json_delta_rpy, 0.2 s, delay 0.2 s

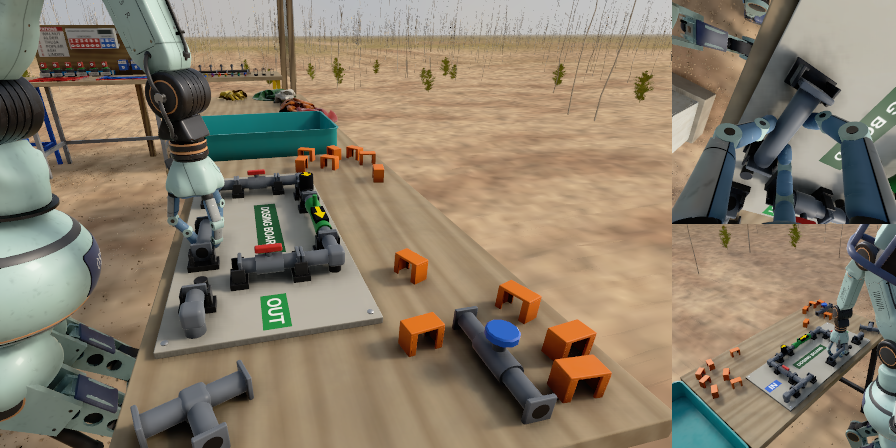R 248 -161 864, 1 1 -100, 97 -26 1, 35, tips 0 -18 148, 24 17 146, -25 16 146. Base. Camera 151 -844 1197, 43 79 -43, 88 -48 -1

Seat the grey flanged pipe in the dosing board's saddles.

{"arm": {"grip": 0.31, "thumb": {"thumb_x": 0.0, "thumb_y": -4.2, "thumb_z": 0.4}, "index": {"index_x": 5.3, "index_y": 2.5, "index_z": 0.3}, "middle": {"middle_x": -5.0, "middle_y": 2.8, "middle_z": 0.2}}}
